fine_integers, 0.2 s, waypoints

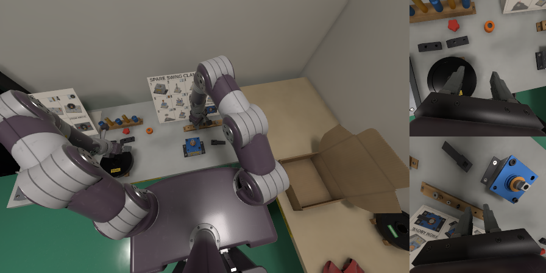R 470 -74 131, 0 1 -100, -62 78 1, 27. L 396 338 165, 36 -14 -92, -35 -94 0, 60. Base. Camera 5 -11 898, 45 -9 -89, -20 -98 0
47048,-7375,13145,-10378,29639,112,2662,39648,33830,16517,29639,-5365,5873,6000,0,0,0

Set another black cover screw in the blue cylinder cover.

49992,-7842,11656,-15945,27025,-22,2662,39663,33826,16501,29631,-5362,5859,6000,5,-22,0
